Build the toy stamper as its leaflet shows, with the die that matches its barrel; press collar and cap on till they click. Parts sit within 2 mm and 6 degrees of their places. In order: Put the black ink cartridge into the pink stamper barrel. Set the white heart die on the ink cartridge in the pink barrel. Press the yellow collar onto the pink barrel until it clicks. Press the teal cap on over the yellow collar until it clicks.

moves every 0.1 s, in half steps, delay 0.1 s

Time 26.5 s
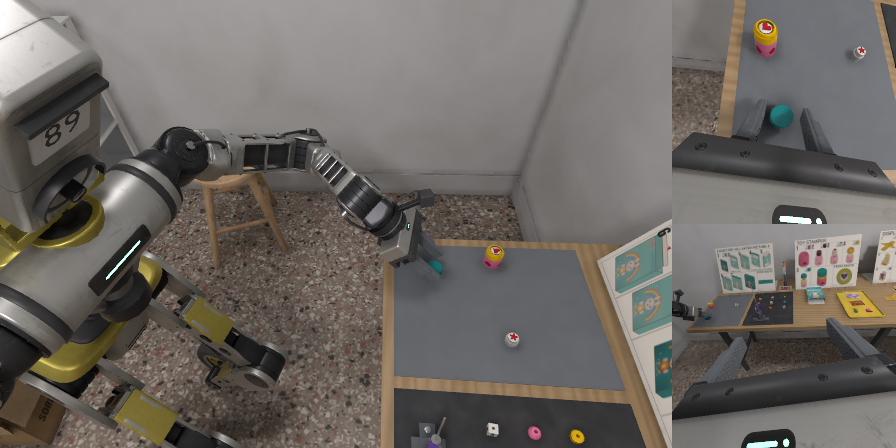C548 R416603253596529498502486401110e344654238 L535669369567572482475500403047e470652441

L500502500
hold
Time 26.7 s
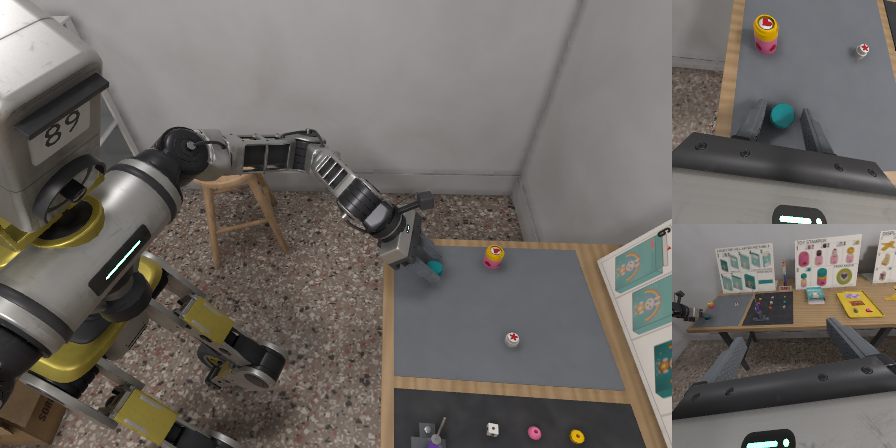C548 R416603253596529498502486401110e344654238 L535671369567572482475500403047e470653441

hold
L500500500500500500472
hold
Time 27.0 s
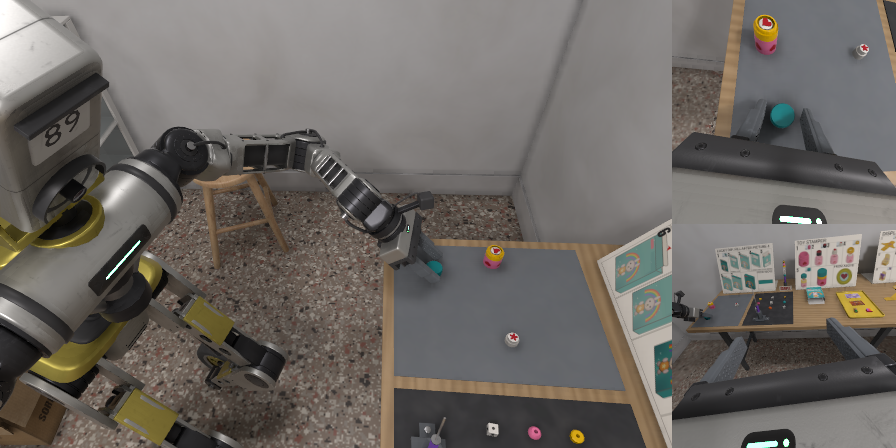C548 R416603253596529498502486401110e344654238 L535670369567572482475500403047e470653441

hold
hold
